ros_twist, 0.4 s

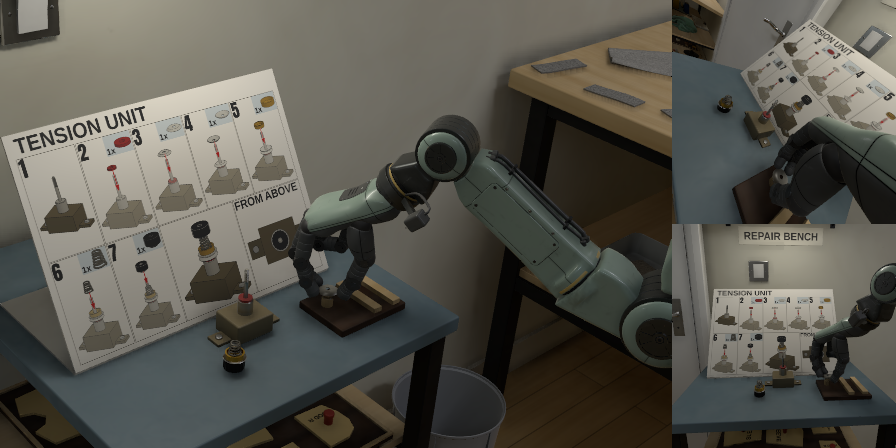R 311 461 46, 2 4 -100, 40 92 4, 22, tips 19 35 148, 31 75 150, 8 76 150, -13 49 76. Base. Camera -924 693 850, 86 -16 -49, -14 -99 8

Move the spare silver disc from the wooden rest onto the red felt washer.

twist: {linear: {x: -0.006, y: 0.016, z: 0.086}, angular: {x: 0.00, y: 0.00, z: 0.00}}
gripper: {position: 0.007}
thumb: {thumb_x: 0.000, thumb_y: 0.000, thumb_z: 0.000}
index: {index_x: 0.000, index_y: 0.000, index_z: 0.000}
middle: {middle_x: 0.000, middle_y: 0.000, middle_z: 0.000}
ring: {ring_x: 0.000, ring_y: 0.003, ring_z: -0.004}
cmd_vel: {linear: {x: 0.000, y: 0.000}, angular: {z: 0.000}}
